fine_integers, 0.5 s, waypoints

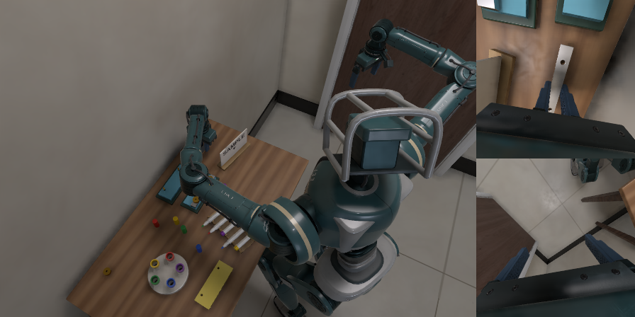R 367 -445 244, 0 0 -100, 0 100 0, 110. L 594 164 34, 0 0 -100, 92 39 0, 19. Base. Camera -154 508 1158, 46 -31 -83, -58 -81 -2
36722,-44480,24420,-3,-31415,2,11000,59378,16408,3408,17365,26132,-22,1901,0,0,0

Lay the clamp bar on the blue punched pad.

36711,-44479,24430,-7,-31422,5,11000,55961,25333,8974,16814,26422,-69,995,3,15,3
